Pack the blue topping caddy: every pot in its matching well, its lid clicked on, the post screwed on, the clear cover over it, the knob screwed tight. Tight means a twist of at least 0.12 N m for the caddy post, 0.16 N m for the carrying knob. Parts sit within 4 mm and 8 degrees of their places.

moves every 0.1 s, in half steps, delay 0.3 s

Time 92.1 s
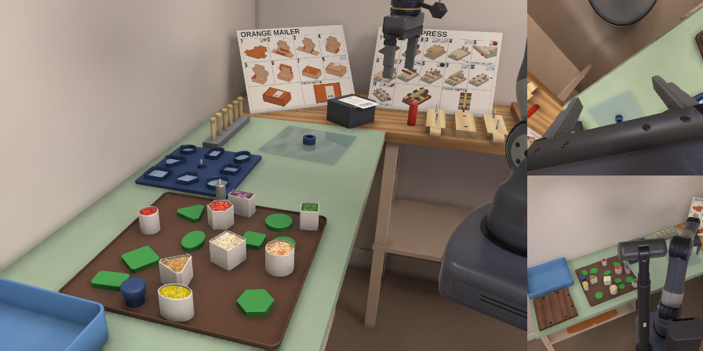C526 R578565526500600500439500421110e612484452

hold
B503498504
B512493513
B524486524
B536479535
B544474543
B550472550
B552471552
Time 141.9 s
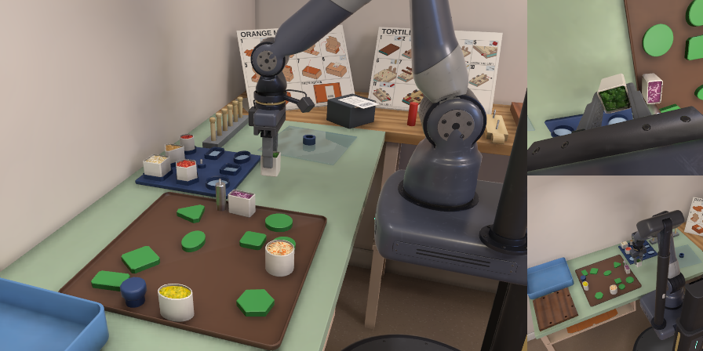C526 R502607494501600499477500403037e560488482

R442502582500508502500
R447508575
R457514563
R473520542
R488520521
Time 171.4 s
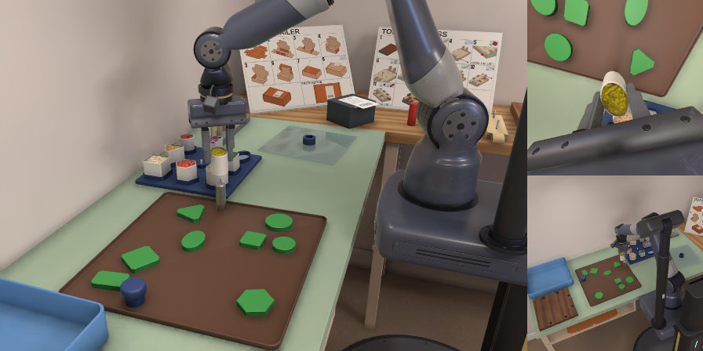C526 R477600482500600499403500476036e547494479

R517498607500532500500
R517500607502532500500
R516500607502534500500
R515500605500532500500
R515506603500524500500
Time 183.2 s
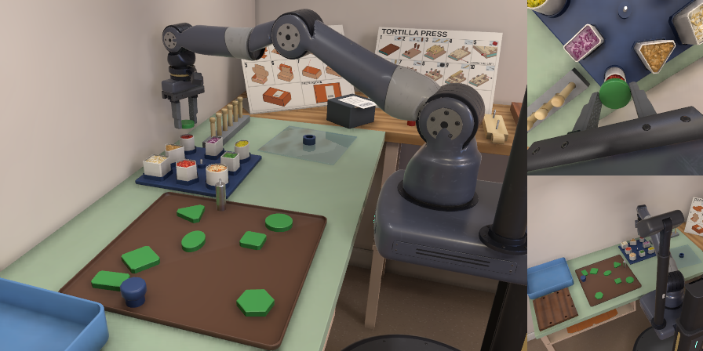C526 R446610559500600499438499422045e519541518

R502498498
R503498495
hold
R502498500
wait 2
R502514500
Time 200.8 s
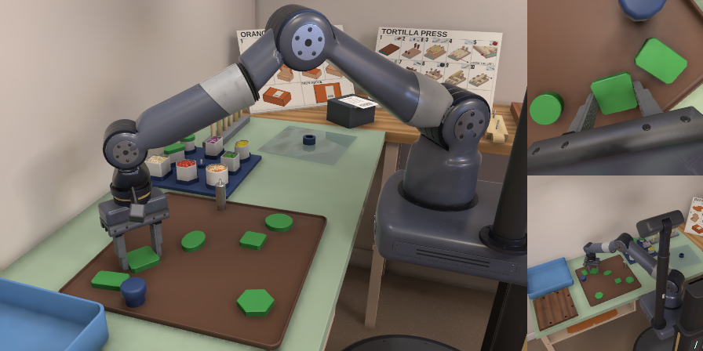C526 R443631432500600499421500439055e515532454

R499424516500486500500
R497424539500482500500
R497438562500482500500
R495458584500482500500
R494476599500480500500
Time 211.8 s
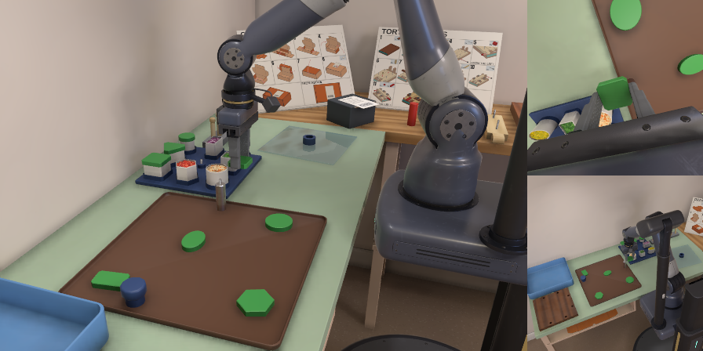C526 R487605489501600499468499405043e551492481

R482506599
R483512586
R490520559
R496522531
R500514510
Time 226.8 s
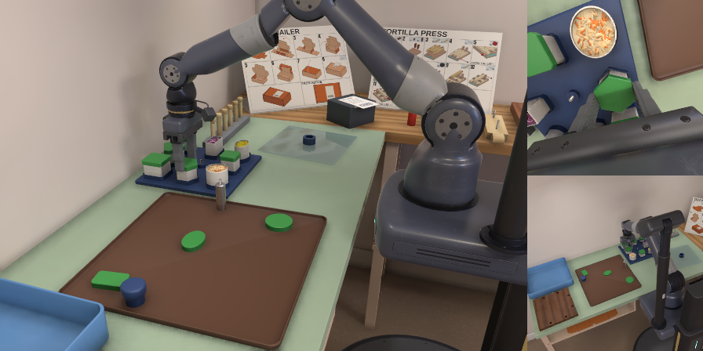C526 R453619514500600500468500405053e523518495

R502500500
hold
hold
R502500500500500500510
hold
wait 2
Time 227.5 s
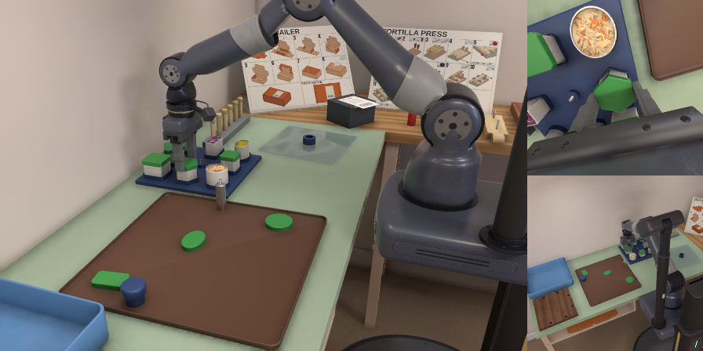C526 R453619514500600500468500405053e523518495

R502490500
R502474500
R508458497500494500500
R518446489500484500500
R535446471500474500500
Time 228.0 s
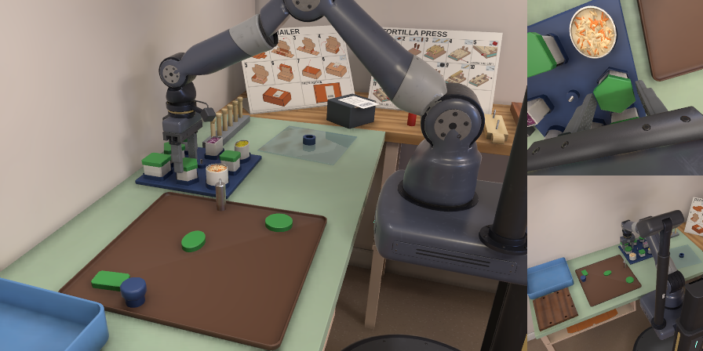C526 R453619514501600500468500405063e523518495

R556460453500468500500
R570478440500464500513
R577492433500464500500
R579498431500462500500
R579498431500462498500
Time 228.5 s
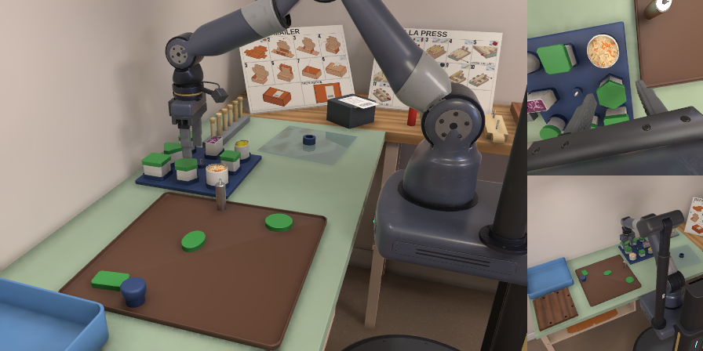C526 R458608509501600500482500402063e532507491

R581498430500464498500
R581500432500464500500
R581500432498462500500
R577498433498462498500
R577504433500468498500
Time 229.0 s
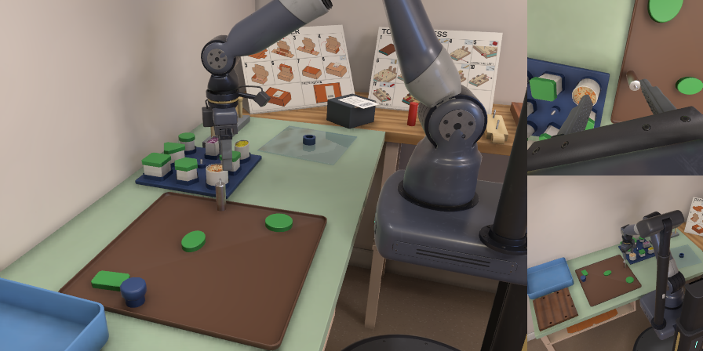C526 R479606491501600500517500401076e547495481

R574514436500478500500
R561532446500486500500
R542550464
R523554482
R511542492
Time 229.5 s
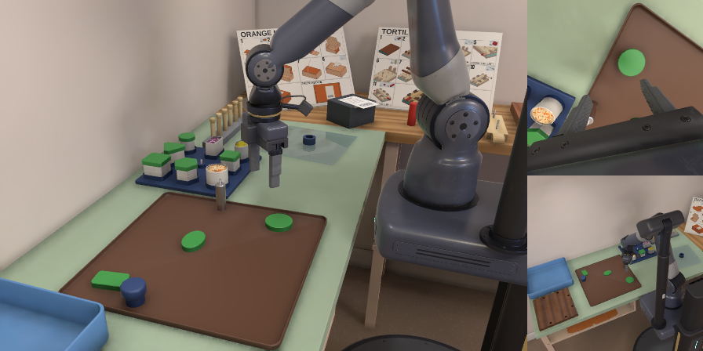C526 R502608471500600501549500413076e561488474

R504526499
R502510502
hold
hold
hold
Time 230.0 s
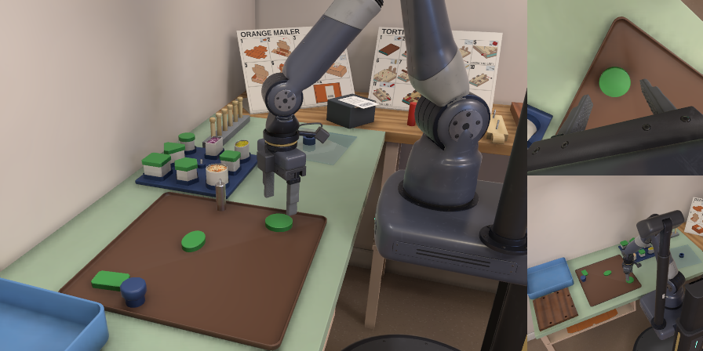C526 R509619465500600501552500414076e555490471

hold
R498500502
hold
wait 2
R502512502
R502526502
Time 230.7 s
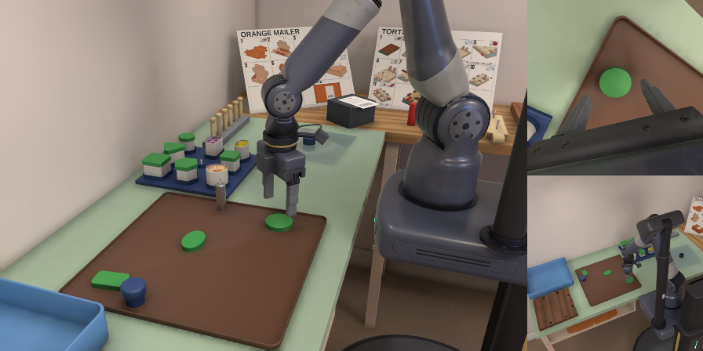C526 R508620465500600501552500414076e555490471

R500538500
R500542500
R502536502
R502524502
hold
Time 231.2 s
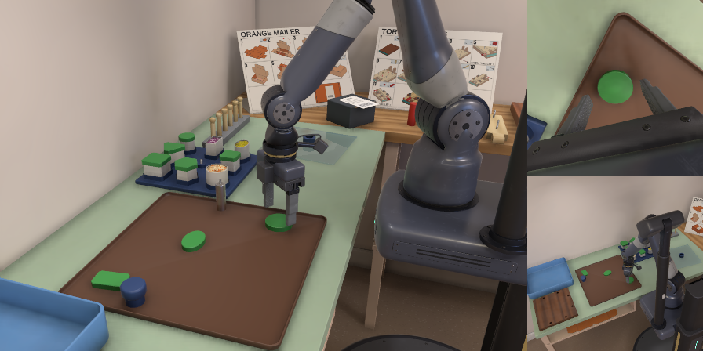C526 R508626465501600501552500414076e550493470

R500502500
R500500500498500500468
hold
R502498502500500500500
hold
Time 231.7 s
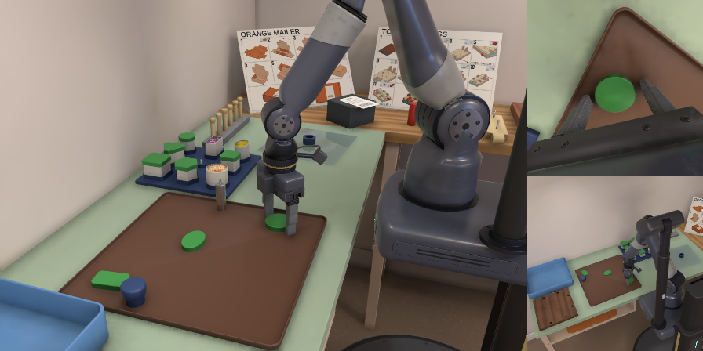C526 R508631465501600500552500414076e545496470

hold
hold
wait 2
R500482502
R500462502
R499436504
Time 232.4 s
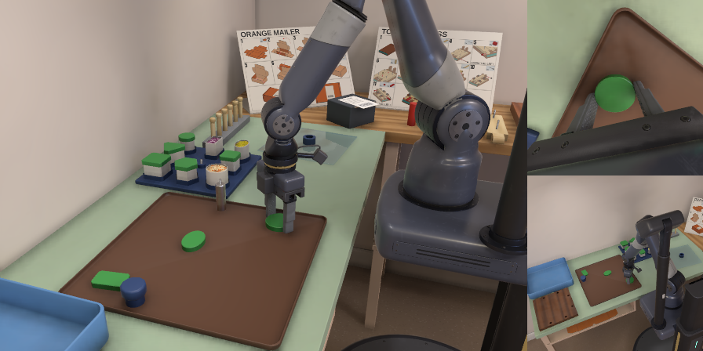C526 R509630465501600500552500414057e545496470

R494418511
R480414526
R465422543
R450448562
R439474576
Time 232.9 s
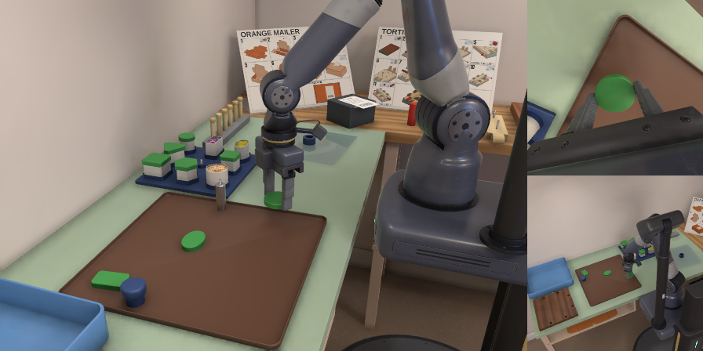C526 R507615467500600500552500414057e556490472

R432490584
R430496586
R430498586
R430498586
R435504579
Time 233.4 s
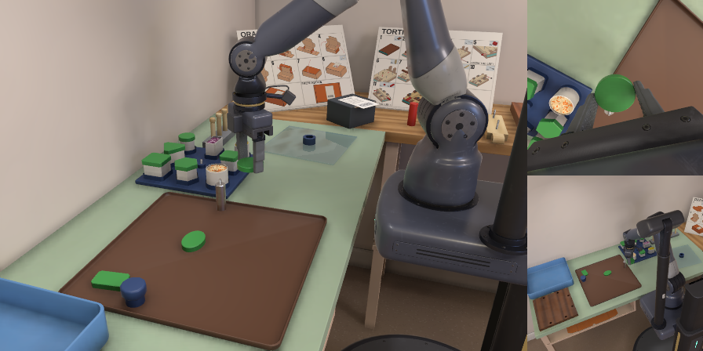C526 R491605485501600499552499414057e556490479

R444512569
R466520545
R484522521
R495514507
R500504502
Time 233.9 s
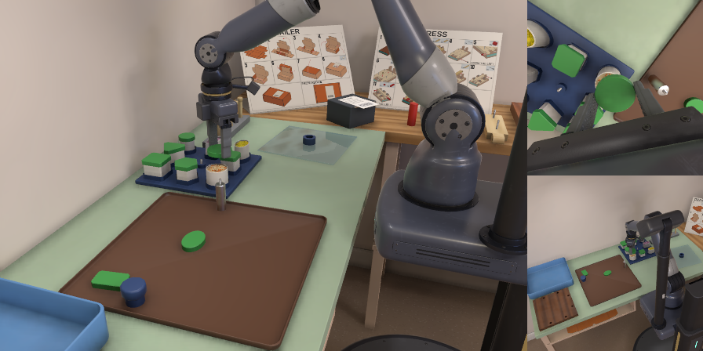C526 R473607506501600500552499414057e541499489

hold
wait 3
R504498497
hold
hold
hold
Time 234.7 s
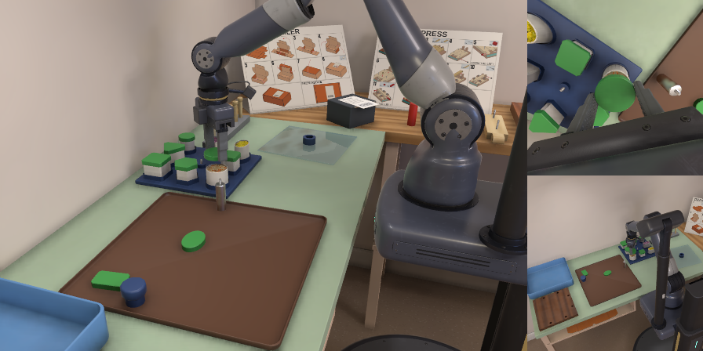C526 R472610508501600500552500414057e538502490

R502514502
R500530502
R500534500
R502530500
R502524500
R502518502
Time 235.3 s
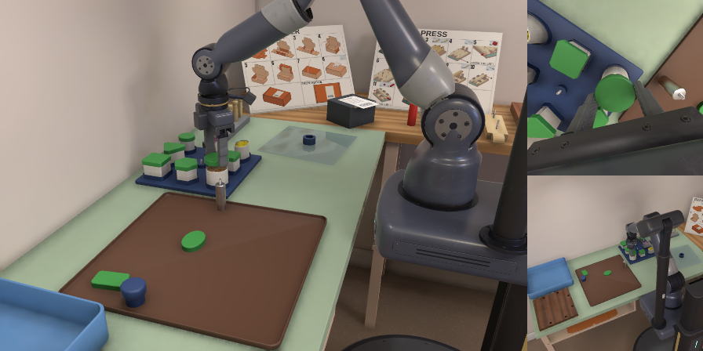C526 R472614507501600500552499414057e537503491

hold
R502502500
hold
hold
R502504500
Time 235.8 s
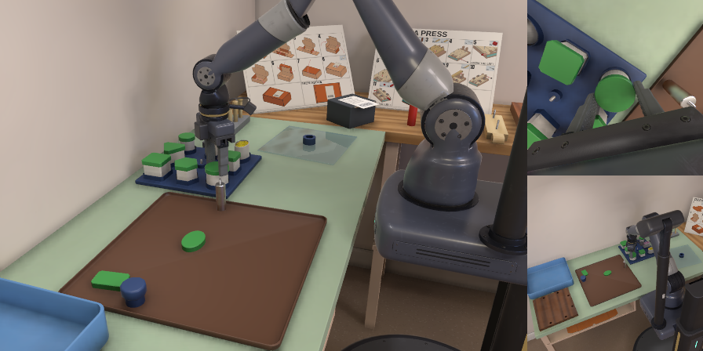C526 R472619507501600500552500414057e534505491

R502510500
R502514500
R502516500
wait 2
R502508500
R502502500
R502500500
hold
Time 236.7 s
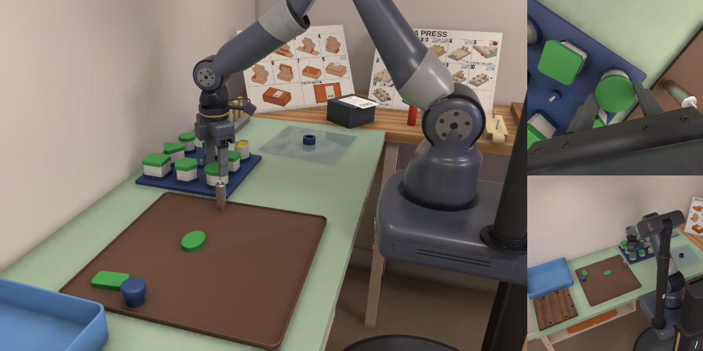C526 R472619507500600500552500414057e534505491

hold
R502500500500500500510
hold
hold
hold
R502490502
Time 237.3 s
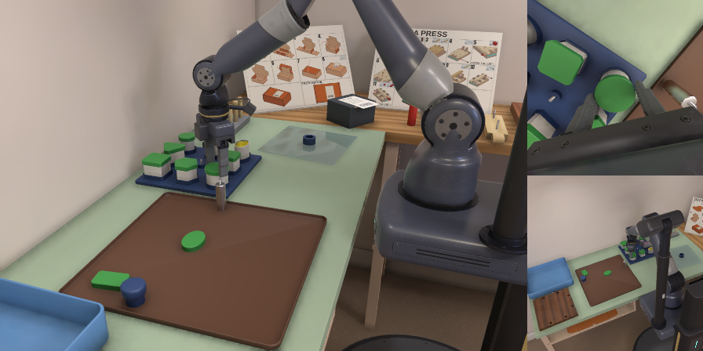C526 R472619507501600500552500414064e534505491

R502474502
R499458494500504500500
R495446483500510500500
R485448460500516500500
R473462432500520500500
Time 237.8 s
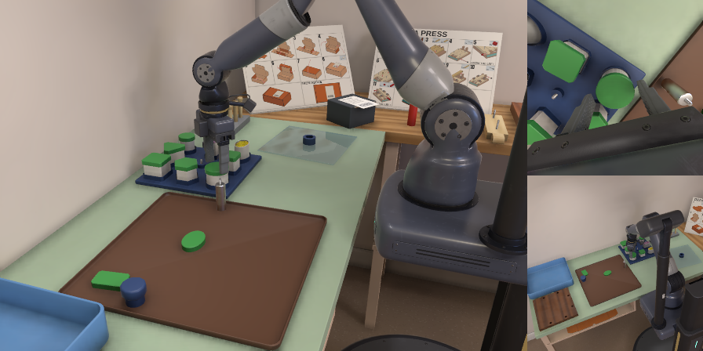C526 R472616507501600500551500414067e535504491

R464480413500522500486
R460492406500522500500
R462498405500522500500
R460500404498524500500
R460500404498524500500
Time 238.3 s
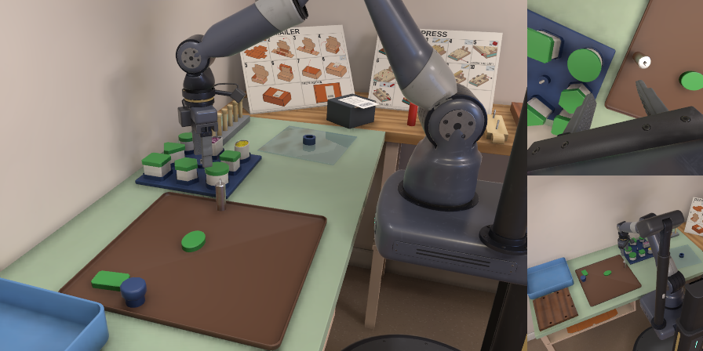C526 R465606491501600500536500407059e537502484

R460498402498522500500
R462498403498522500500
R462498403498524502500
R460500406500524502500
R460498404500524500500
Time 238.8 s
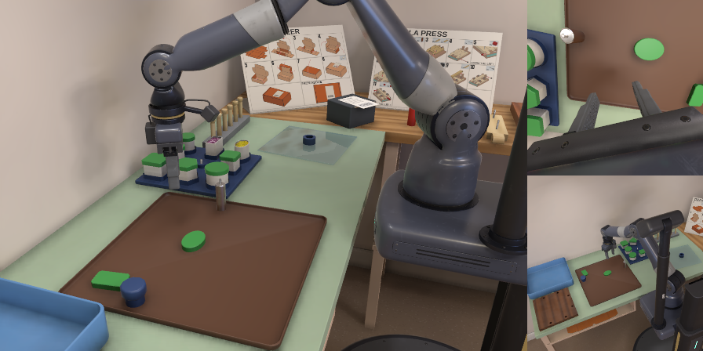C526 R455606466501600500516500401053e529508472

R462498405498522500500
R462498403498522500500
R461504408498520500500
R464514413498514502500
R471532428
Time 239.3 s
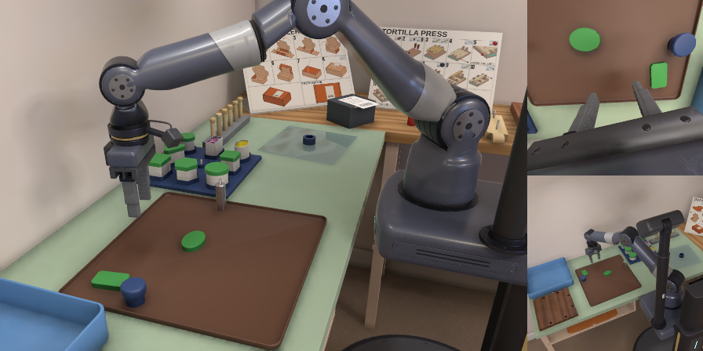C526 R443606437501600500492500400053e521519459

R480552447500502500500
R488556470
R496542489
R500522498
R502508502
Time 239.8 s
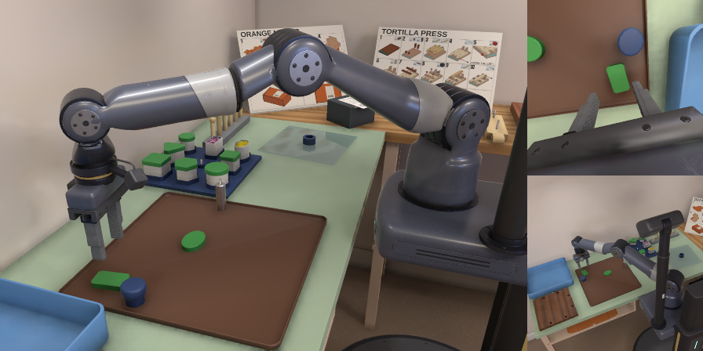C526 R434615417501600500483501402053e513540447

hold
R502498502
hold
hold
hold
hold
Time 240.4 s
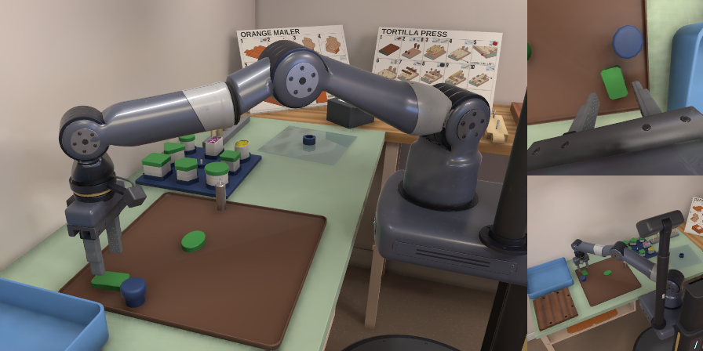C526 R434620416501600500483500402053e511545446

hold
R503508504
R503522504
R502536502
R502542500
R502536502
R502524502
hold
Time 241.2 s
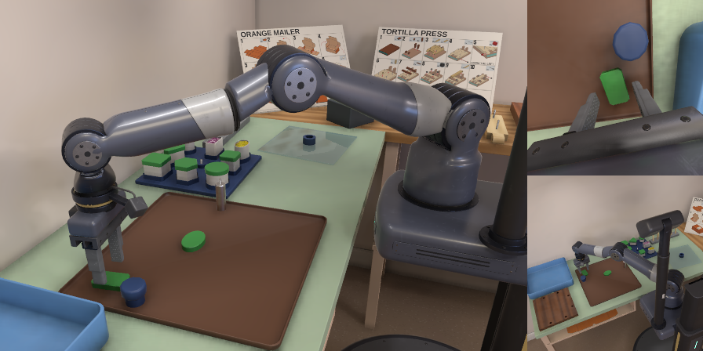C526 R434626416501600500483500402053e511547446

R502500502
R502498502500500502468
hold
hold
hold
